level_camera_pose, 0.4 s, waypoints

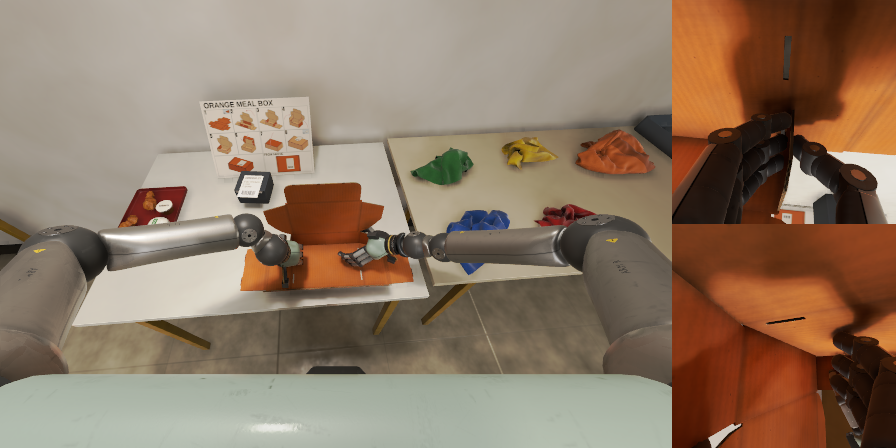R 53 736 443, -73 57 36, -38 10 -92, 90, tips 0 -54 145, 23 53 146, 0 53 147, -23 53 147. L -147 737 397, 4 91 42, -100 5 -2, 0, tips 0 13 143, 23 -3 146, 0 -3 146, -23 -4 146. Base. Head 0 54. Camera 777, 0 81 58, 100 0 0
R513684361427557536462510408090t500500500i500500500m500500500r500500500 L463684349504591542400505498000t500500500i500500500m500500500r500500500 B500500500 E500500

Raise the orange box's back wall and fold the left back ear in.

R513686360426557536462509408080i500487501m500488500r500488500 L463686349504591541400505497000t500492497i500502499m500505498r500510495 B500501500
